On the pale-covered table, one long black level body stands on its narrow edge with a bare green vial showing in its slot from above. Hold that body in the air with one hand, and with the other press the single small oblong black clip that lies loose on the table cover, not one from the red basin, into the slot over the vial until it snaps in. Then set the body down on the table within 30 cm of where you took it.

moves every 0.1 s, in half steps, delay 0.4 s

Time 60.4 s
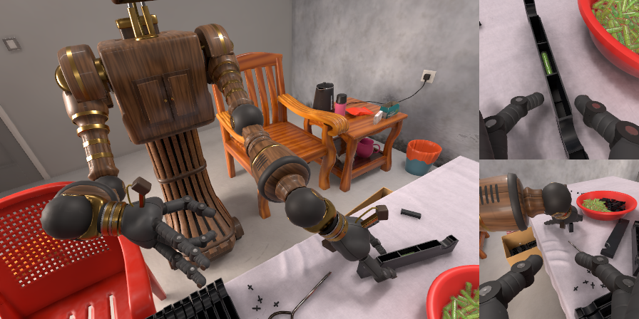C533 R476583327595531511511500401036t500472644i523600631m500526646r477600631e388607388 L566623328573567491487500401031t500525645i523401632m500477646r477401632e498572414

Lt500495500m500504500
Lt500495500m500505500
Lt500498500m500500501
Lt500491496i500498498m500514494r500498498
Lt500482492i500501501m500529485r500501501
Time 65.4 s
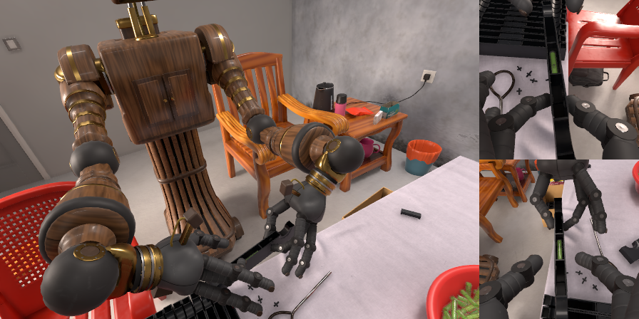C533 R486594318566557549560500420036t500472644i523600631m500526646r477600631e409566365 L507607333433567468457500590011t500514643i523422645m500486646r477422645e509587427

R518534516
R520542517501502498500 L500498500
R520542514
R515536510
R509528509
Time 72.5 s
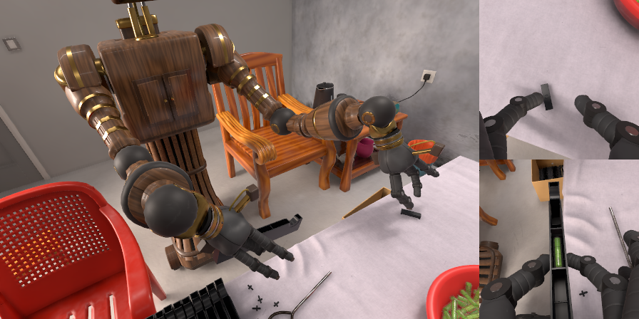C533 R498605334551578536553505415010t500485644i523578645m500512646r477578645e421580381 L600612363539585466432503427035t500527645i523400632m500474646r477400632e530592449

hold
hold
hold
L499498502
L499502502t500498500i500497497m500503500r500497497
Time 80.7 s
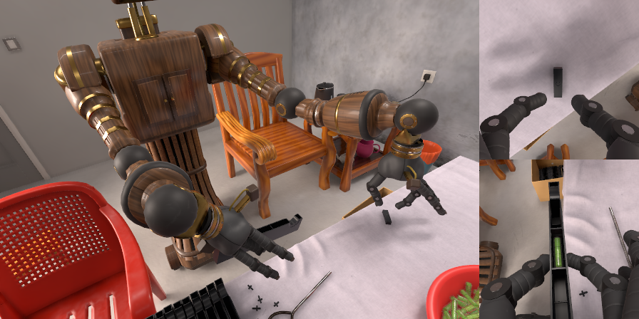C533 R498605334551578537553505415010t500485644i523578645m500512646r477578645e421580381 L587617365499600499405500531028t500524645i523397629m500478646r477397629e533568432

L498506499498498499500t500499500m500501500
L498512499498496499500t500495499i500503502m500506499r500503502
L498518499500496500500t500498500i500500499m500502500r500500499
L498522499500496500500t500496499i500501500m500504499r500501500
L498522499t500501500i500498499m500499500r500498499
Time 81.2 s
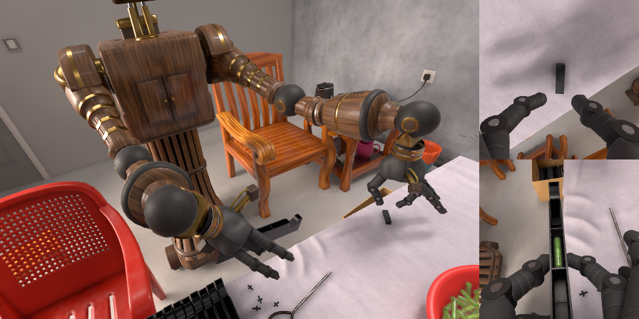C533 R498605334551578537553505415010t500485644i523578645m500512646r477578645e421580381 L587617365500600500405500530028t500524645i523397629m500478646r477397629e533567431

L499520502t500501500i500500501r500500501
L500516500i500499500m500498501r500499500
L500514500
L499510502
L499506502
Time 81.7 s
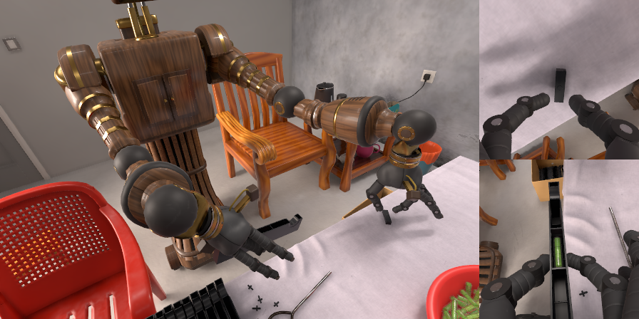C533 R498605334551578537553505415010t500485644i523578645m500512646r477578645e421580381 L586624365500600500404500527022t500521645i523397629m500481646r477397629e532568431

L502502501
hold
hold
hold
Lt500496500m500505500
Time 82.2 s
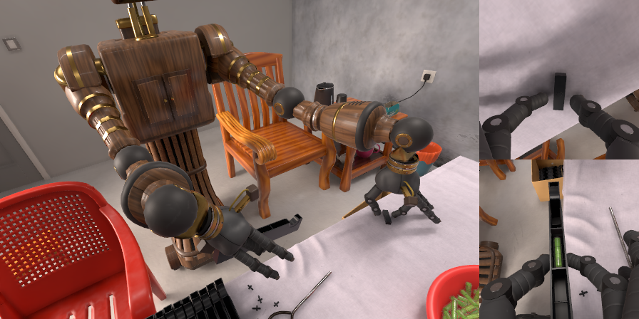C533 R498605334551578537553505415010t500485644i523578645m500512646r477578645e421580381 L586626365500600500404500527024t500522645i523398630m500480647r477398630e532568431

hold
Lt500496500m500505500
Lt500496500m500505500
Lt500496500m500505500
Lt500496500m500505500
Lt500496500m500505500
Lt500499500m500502499
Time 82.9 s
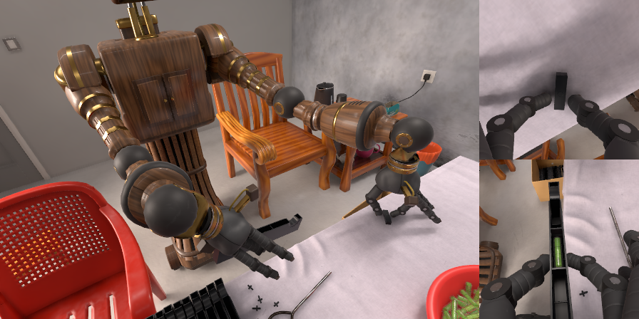C533 R498605334551578537553505415010t500485644i523578645m500512646r477578645e421580381 L587626365500600500404500527015t500518645i523398630m500485647r477398630e532568431

Lt500497499i500501501m500506497r500501501
Lt500496498i500504504m500508496r500504504
Lt500495498i500507506m500509497r500507506
Li500507506r500507506
Li500506505r500506505
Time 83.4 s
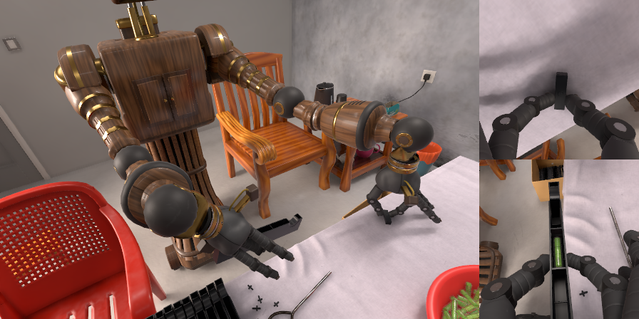C533 R498605334551578537553505415010t500485644i523578645m500512646r477578645e421580381 L587626365500600500404500527010t500516645i523398630m500488647r477398630e532568431

hold
hold
R500500500 L500498500
Re499496502 L500494500i500501501r500501501e499498502
R500500500e499490502 L500486500e499488502
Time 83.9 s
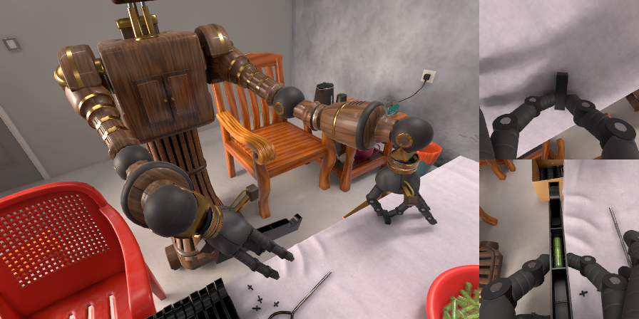C533 R498605334551578537553505415010t500485644i523578645m500512646r477578645e421580381 L587626365500600500404500527008t500515645i523406637m500489646r477406637e532568431

R499500502e498484503 L500476500e500478500
Re497480505 L500470500e500472500
Re497476505 L499466502e499468502
Re495472504 L499464502e499464502
Re495470504 L500462500e500462500
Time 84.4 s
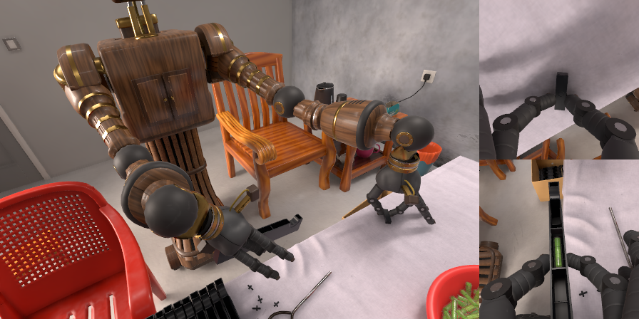C533 R498605334550578537553506415010t500485644i523578645m500512646r477578645e421578381 L587624365500600500404500527008t500515645i523409639m500489647r477409639e532565431

Re496470502 L500460500e500462500
Re496468502 L500460500e500464500
Re496468502 L500464500e500464500
Re496472502 L499468502e500468500
R500498500e497476500 L500472500e500474500
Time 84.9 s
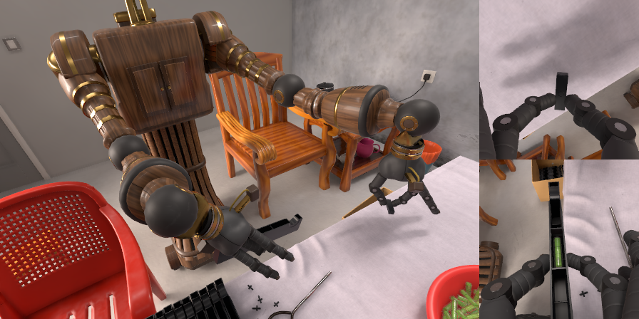C533 R498605334550578537553506415010t500485644i523578645m500512646r477578645e420570382 L587613365500600500404500527008t500515645i523409639m500489647r477409639e532555431

Re499482502 L500480500e500480500
L500486500e499486502
Le499494502
hold
hold
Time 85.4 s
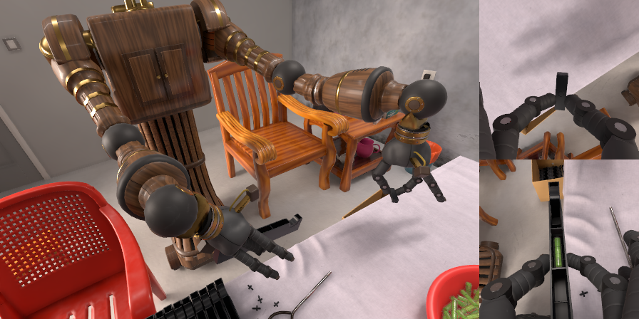C533 R498605334551578537553505415010t500485644i523578645m500512646r477578645e419563383 L587605365500600500404500527008t500515645i523409639m500489647r477409639e532547431

hold
R499498502500502500500 L498492499498510499500
R499500502502502501500 L500488497497524500500
R499502502502502501500 L496486495498538503500
L493482490497550505500
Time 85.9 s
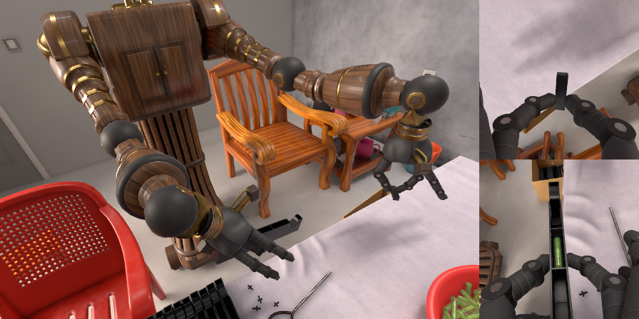C533 R498605334551578537553505415010t500485644i523578645m500512646r477578645e419562383 L587604365500600500404500527008t500515645i523409639m500489647r477409639e532546431

R500500500 L486482488497554505500
L483482486495554504500
L477484484495552504500
L473486483497552505500
L472488478493552503500
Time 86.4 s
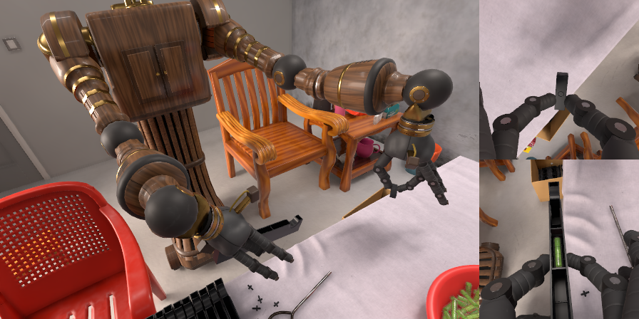C533 R498605334551578536552506415010t500485644i523578645m500512646r477578645e419562383 L585601362497600497421499561008t500515645i523409639m500489647r477409639e532544430

L473492476490550497500
L478496482485542490500
L484496488482530484500
L483496493481526482500
L478492499481526479500
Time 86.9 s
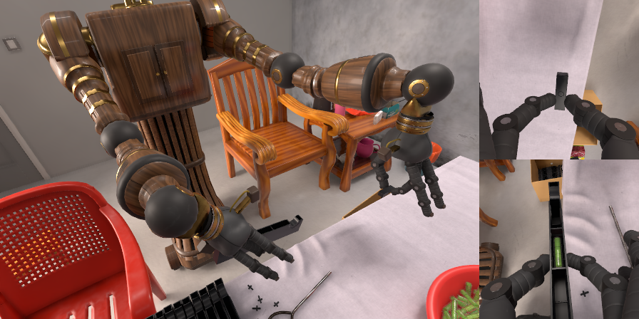C533 R498605334551578536552506415010t500485644i523578645m500512646r477578645e419562383 L577597356494600492464505593008t500515645i523409639m500489647r477409639e530545429

L472490505480528476500
L463486503483534478500
L454482499487542481500
L447484495489548485500
L448488490494552488500
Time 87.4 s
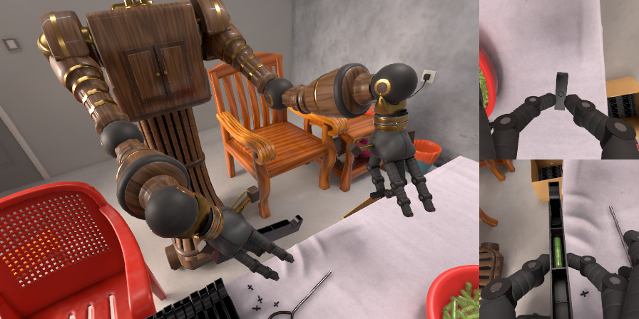C533 R498605334551578536552506415010t500485644i523578645m500512646r477578645e419562383 L572596355508597476490525596008t500515645i523409639m500489647r477409639e524566438

R500500500 L448488487496552488500
L444488485495552487500
L444492485496552488500
L443490484496552488500
L443492484494552488500
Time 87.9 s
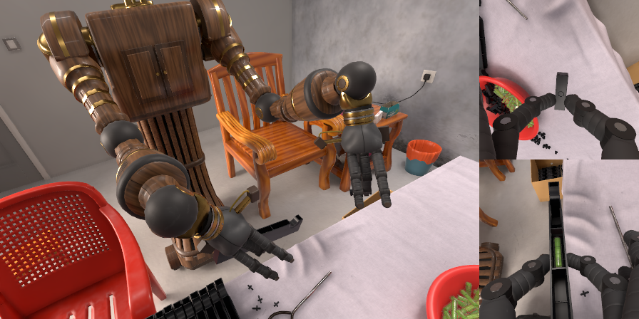C533 R498605334551578536552506415010t500485644i523578645m500512646r477578645e419562383 L559592353508592463537532587008t500515645i523409639m500489647r477409639e516576442

L443494484494552488500
L446494483495552489500
L444492482495552489500
L446494483494552488500
L444496485491552489500
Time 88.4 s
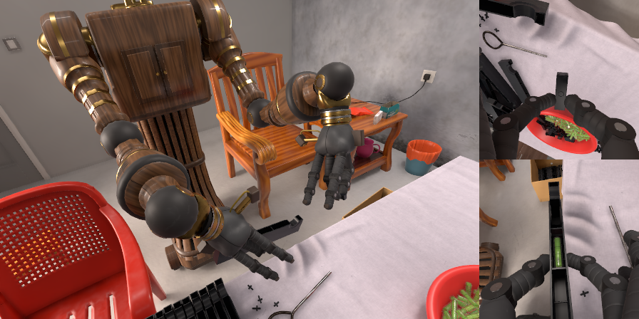C533 R498605334551578536552506415010t500485644i523578645m500512646r477578645e419562383 L541590348497590456581528551008t500515645i523409639m500489647r477409639e509579440

L449496486491552489500
L450496487492552487500
L452498485492552487500
L453498486491552489500
L458498487491552489500
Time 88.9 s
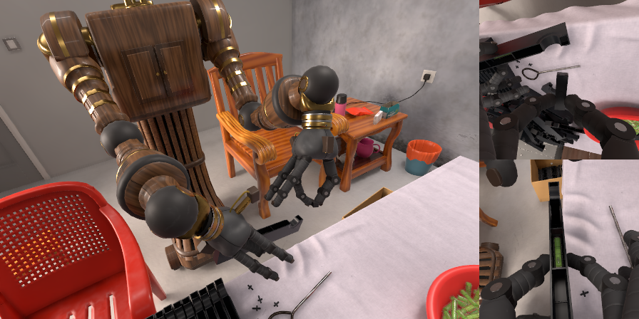C533 R498605334551578536552506415010t500485644i523578645m500512646r477578645e419562383 L527589344486588454598520508008t500515645i523409639m500489647r477409639e502579437

L461500489489552487500
L464500492489550487500
L469502492489550487500
L475502494489548487500
L481502496491542489500
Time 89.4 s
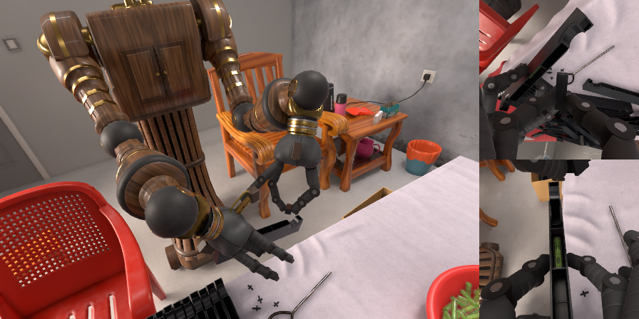C533 R498605334551578536552506415010t500485644i523578645m500512646r477578645e419562383 L514588340474586457591507459008t500515645i523409639m500489647r477409639e497578434

L483504496491532491500
L482510494495522494500
L480516493498512496500
L480518491498504499500
L487514494
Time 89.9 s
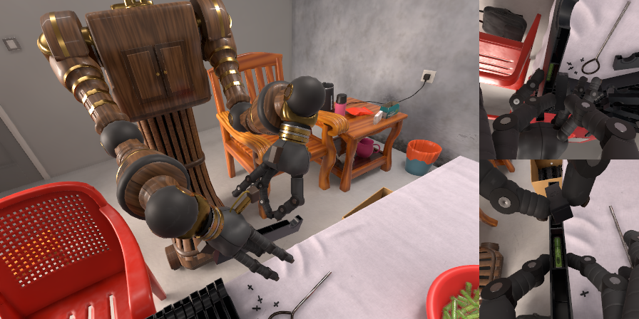C533 R499605334551578536552506415010t500485644i523578645m500512646r477578645e419562383 L508589338466586461566492425008t500515645i523409639m500489647r477409639e495576431

L494504498
hold
hold
L500500500
L497508500501500498500
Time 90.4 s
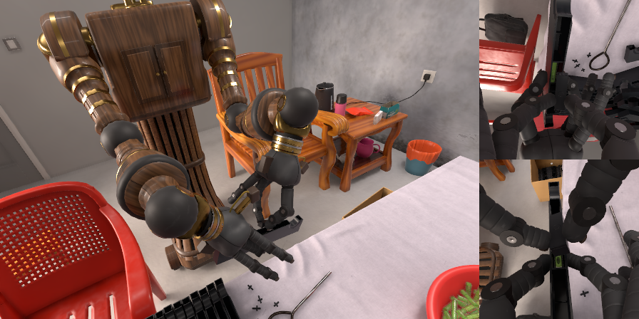C533 R498605334551578536552506415010t500485644i523578645m500512646r477578645e419562383 L504593336465586462562490422008t500515645i523409639m500489647r477409639e492577431

L497514500504500498500
L497514500504500498500
L496510502
L495508504
L497504505
L499502504503502502500
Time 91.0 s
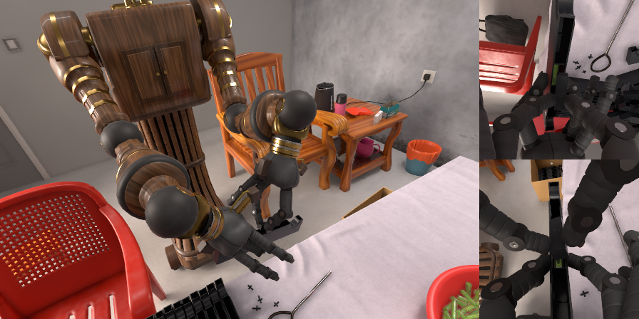C533 R498605334551578536552506415010t500485644i523578645m500512646r477578645e419562383 L503595336466587464562491422008t500515645i523409639m500489647r477409639e491577431

L500504503508506506500
L503504500517512507500
L504504498523514509500
L503504495525514506500
L502504494524510500500
